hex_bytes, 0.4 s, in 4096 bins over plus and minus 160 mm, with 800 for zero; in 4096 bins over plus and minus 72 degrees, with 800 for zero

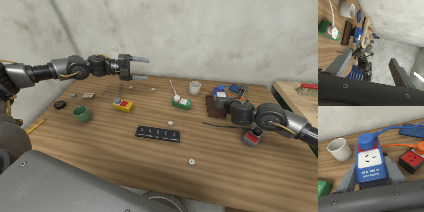R 337 448 472, 11 45 89, 99 0 -12, 55. L -63 303 511, 98 16 12, 16 -99 3, 80. Base. Head 19 47. Camera 543, 0 74 68, 100 0 0

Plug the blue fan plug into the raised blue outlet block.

72280C87380080080097B800800800800800800453800800800800800
